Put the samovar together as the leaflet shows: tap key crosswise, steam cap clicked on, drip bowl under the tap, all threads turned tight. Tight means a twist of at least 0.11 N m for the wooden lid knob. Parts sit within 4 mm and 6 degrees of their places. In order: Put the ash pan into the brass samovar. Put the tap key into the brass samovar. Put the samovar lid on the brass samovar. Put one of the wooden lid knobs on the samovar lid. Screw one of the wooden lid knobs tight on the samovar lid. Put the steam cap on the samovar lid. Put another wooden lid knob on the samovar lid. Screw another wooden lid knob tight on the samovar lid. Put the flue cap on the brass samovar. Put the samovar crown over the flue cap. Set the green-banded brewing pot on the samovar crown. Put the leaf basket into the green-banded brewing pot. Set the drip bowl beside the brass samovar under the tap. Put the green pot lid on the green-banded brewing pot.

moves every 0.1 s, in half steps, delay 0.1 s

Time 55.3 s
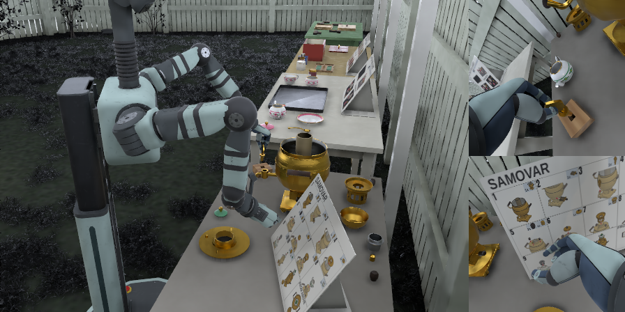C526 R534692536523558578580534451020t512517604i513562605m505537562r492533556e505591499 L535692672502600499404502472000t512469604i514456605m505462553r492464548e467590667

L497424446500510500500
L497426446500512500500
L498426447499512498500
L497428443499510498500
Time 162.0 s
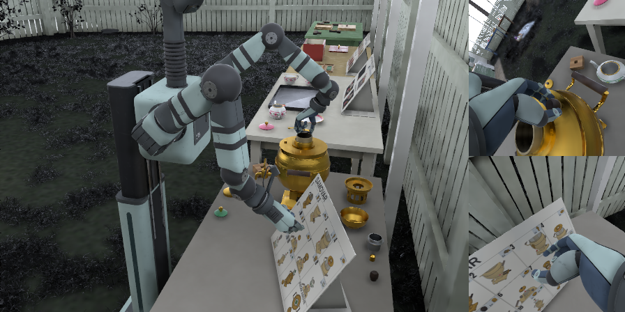C526 R548667492554558561552534421020t512517604i513562605m505537562r492533556e495565479 L572657626513599495593486466017t517476604i521445605m504447604r492465548e533563615

L491498501499484498500t492481493
L493498500499486498500i498509497m501507497r500499499
Lt493481493
hold
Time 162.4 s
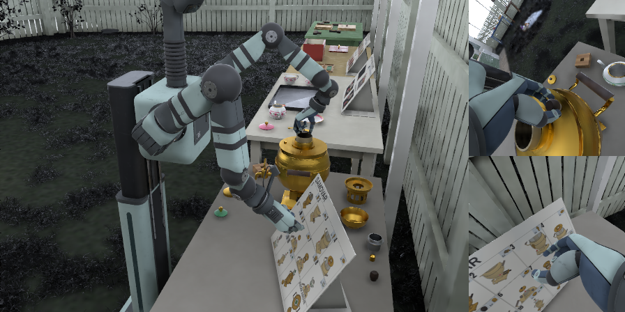C526 R548667493554558561552534421020t512517604i513562605m505537562r492533556e495565479 L571657626514599496597486478018t514477604i521445605m505446604r492464547e533563620

Lt494478491i498510497m500509496
Lt495475490i498511497m500510496
Lt496481494i499508498m500508497
Lt498493498i500503499m500503499
Lt500501500i500499500m501500500
Lm500499500
Lt499500500i500499500m500498500
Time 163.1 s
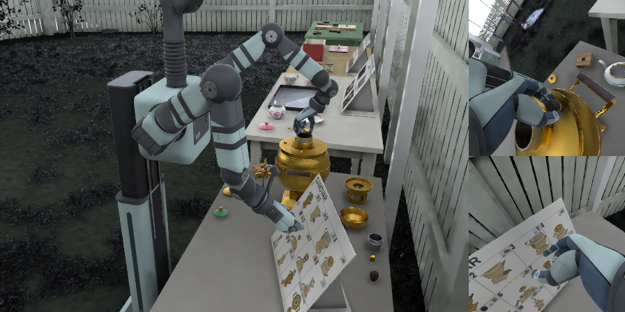C526 R548667493554558561552534421020t512517604i513562605m505537562r492533556e495565479 L571657626513599496597486479021t514479604i520445605m505446605r492464547e533563620

Lt499500500i500499500
Lt500502500i500497500m500497500
Lt499506499i500493500m500493500r500501502
Lr500502505
Lt499504500m501495500r500502506
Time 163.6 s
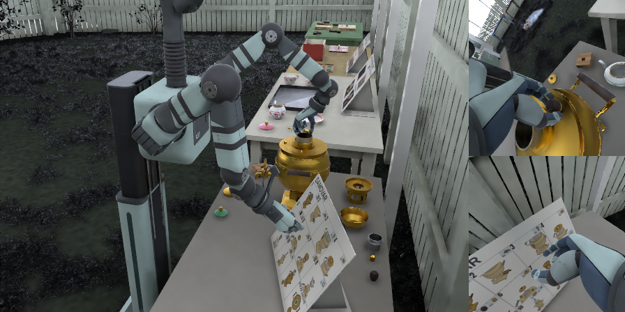C526 R548667492554558561552534421020t512517604i513562605m505537562r492533556e495565479 L571657625514599496597486479031t513483604i520439605m504440605r492464548e533563620

Lt499501500r500501505
Lm501499501r500501504
Lt500499500
hold
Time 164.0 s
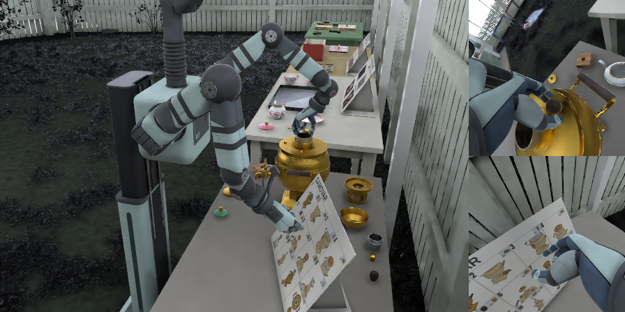C526 R548667492554558561552534421020t512517604i513562605m505537562r492533556e495565479 L571657625514599496597486479036t513486604i520437605m505437605r492466554e533563620

hold
Rt500499501i500501501m500500501
Rt500494502i501508502m500501510
Rt500484501i502517501m499509527
Rt501478499i505522499m498533539
Rt501479497i505517498m500550531
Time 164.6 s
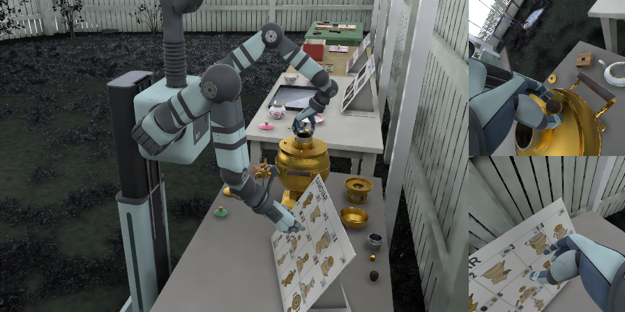C526 R548667492554558561552534421031t512510606i514571607m505537574r492533556e495565479 L571657626514599496597486479035t513485604i520437605m506437606r492467555e533563620

Ri505510498m501539515
Rm502523502
Rm501510499
hold
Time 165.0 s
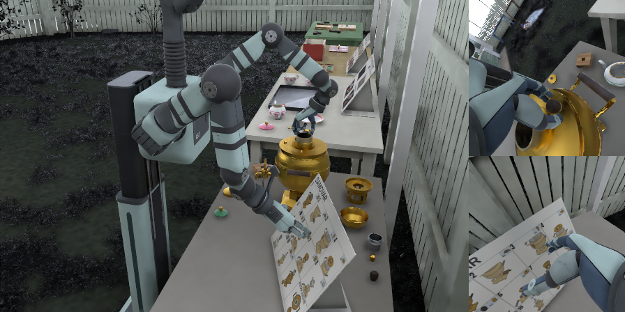C526 R548667492554558561552534421080t513490603i520588605m505586605r492533556e495565479 L571657626514599496597486479035t513485604i520437605m506437606r492467555e533563620

hold
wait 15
R499498498t500502501m500499500
R507492481498500497500t500509502i500496501m500495501 L498488501
R517484463496500493500t500512502i500493501m500492501 L497474502
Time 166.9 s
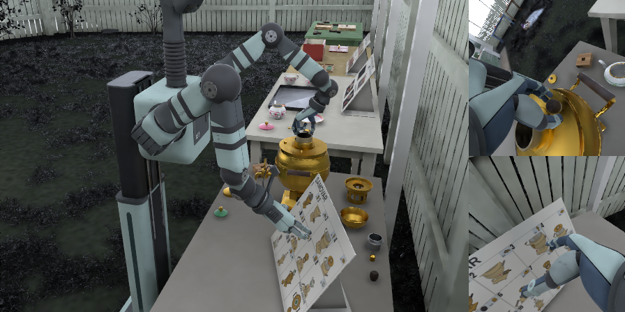C526 R548667492554558561552534421080t513490603i520589604m505590605r492533556e495565479 L571657626514599496597486479035t513485604i520437605m506437606r492467555e533563620

R527476445495498492500t500514500i500491500m500490500 L496456500
R534472429491498489500t500510500i500490500m500489500 L493444504
R538470425490500487500t500509500i500490500m500489500 L483444525
R540470424493500488500t500506500i500490500m500489500 L470450550
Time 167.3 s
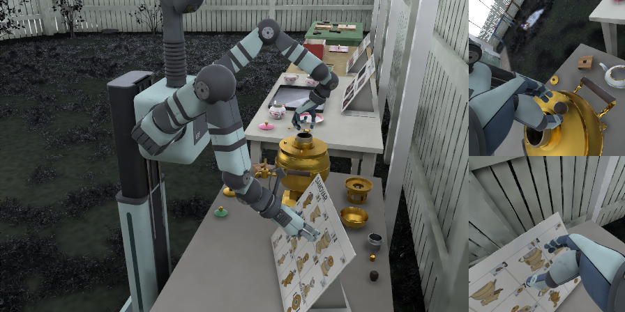C526 R554662481557557558554527420061t513505605i520578605m505579605r492533556e491565475 L571648626514599496597486479035t513485604i520437605m506437606r492467555e529559618

R539468426493498488500t500506500i500489500m500489500 L463456561
R539468426490498487500i500496500m500495500 L460460565
R538470425490500487500t500503500i500496500m500495500 L460460565
R538470425493500488500t500503500i500497500 L464462563
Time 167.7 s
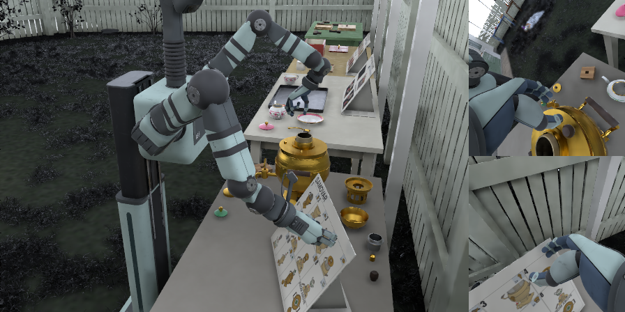C526 R563656464562556555557517420042t513512605i520566606m505566606r492533556e488566470 L564638638514599496597486479035t513485604i520437605m506437606r492467555e522552620

R541470425493500488500t500503499m500497499 L469468552
R539472426491500489500t501513498i500492499m500493498r500500498 L477476538
R531476441492498491500t500501500i500499500m500499500r500501500 L487486520
R523480457495500492500i500502500m500502501
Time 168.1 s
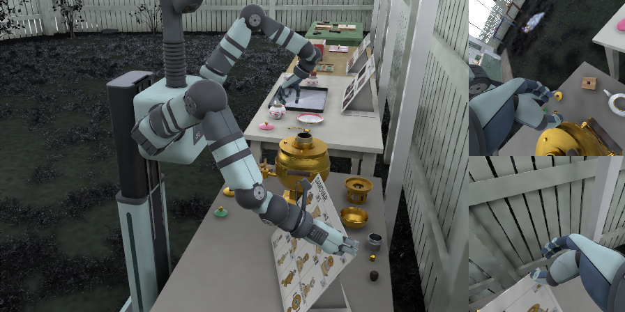C526 R571649447566554552558507419032t513517604i520562605m505562605r492533555e488571465 L558632649514599496597486479035t513485604i520437605m506437606r492467555e517549621

R511488476497500495500r500500501 L497500502
Ri500502500
hold
hold
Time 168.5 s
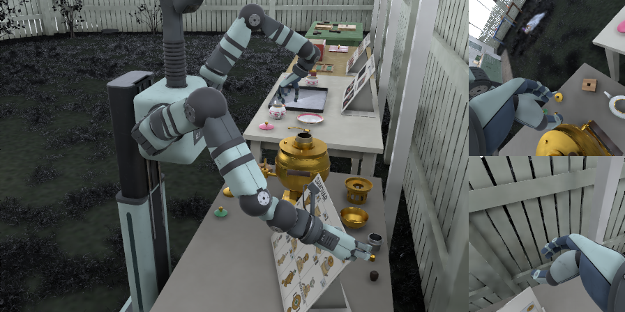C526 R575647441568553551559503419035t513516605i520564605m505563605r492534556e488574463 L557631650514599497597486479035t513485604i520437605m506437606r492467555e516548621

hold
hold
R499498503 L499500503
hold
hold
